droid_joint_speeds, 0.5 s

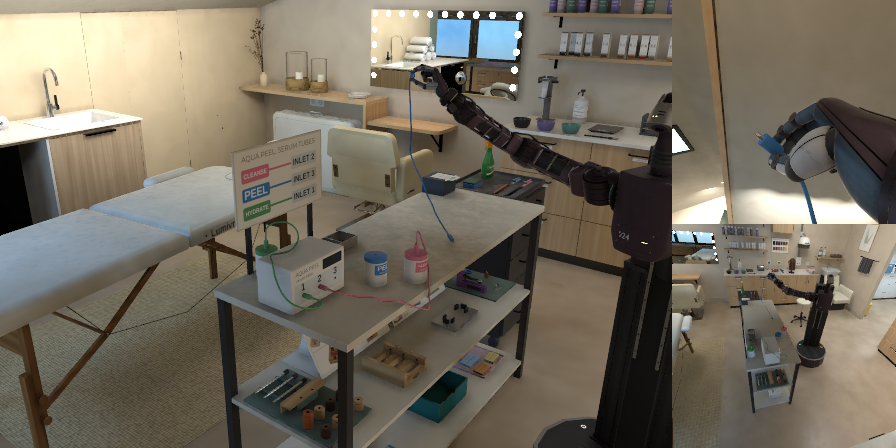R joints 69 98 -37 81 -28 -24 114, 384 -671 1464, 80 -59 7, -18 -12 98, 8, tips 14 31 103, 20 53 105, 5 50 104, -9 35 47, -18 35 43. Torso joints 675. Base. Camera 1600 916 1713, -47 -81 -35, -86 51 0

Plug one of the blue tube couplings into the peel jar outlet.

[-0.09, -0.50, 0.11, -0.29, -0.59, -0.15, 0.00, 1.00, 0.000, 0.000, 0.000, 0.000, 0.000, 0.000, 0.000, 0.000, 0.000, 0.000, 0.000, 0.000, 0.000, 0.000, 0.000, 0.000, 0.000, 0.000, 0.000]
